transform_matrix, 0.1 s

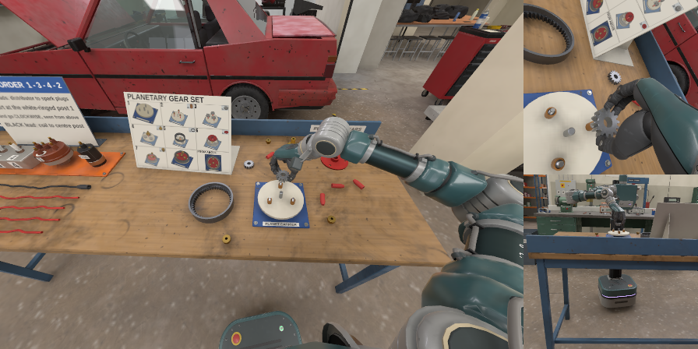R 508 -153 953, 0 0 -100, 80 60 0, 37, tips 15 20 124, 24 74 125, 7 71 125, -10 42 56, -22 42 51. Base. Head -9 48. Camera 132 -17 1390, 66 -11 -74, -16 -99 0
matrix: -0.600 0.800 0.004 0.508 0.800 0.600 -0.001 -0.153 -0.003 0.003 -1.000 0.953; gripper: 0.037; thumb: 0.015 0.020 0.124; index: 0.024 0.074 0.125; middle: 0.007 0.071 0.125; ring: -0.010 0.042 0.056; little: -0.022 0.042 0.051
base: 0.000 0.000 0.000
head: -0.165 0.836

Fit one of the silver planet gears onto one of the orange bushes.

matrix: -0.592 0.806 0.002 0.511 0.806 0.592 0.006 -0.149 0.003 0.005 -1.000 0.938; gripper: 0.022; thumb: 0.016 0.038 0.120; index: 0.023 0.065 0.123; middle: 0.006 0.062 0.122; little: -0.021 0.041 0.052
